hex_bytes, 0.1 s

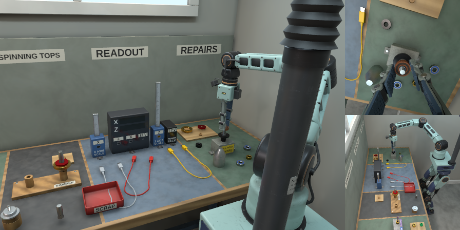R 245 484 1098, 0 100 -1, 57 0 82, 34. Base. Camera 621, 1 38 93, 100 -3 0

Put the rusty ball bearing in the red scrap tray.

8017FD7E98017FD558D45800800800
